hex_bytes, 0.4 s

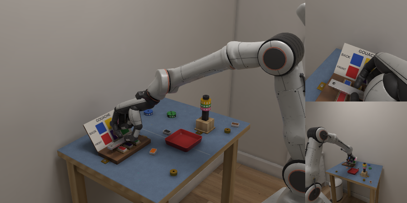R -133 695 1165, -21 94 -25, -75 1 66, 5, tips 24 46 156, 26 81 157, 9 64 89, -14 61 80, -31 59 72. Camera 739, -1 42 91, 100 3 0

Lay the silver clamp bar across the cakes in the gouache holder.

7D780685D800800800FFF80A8007EF800800800800800800800800800800800800
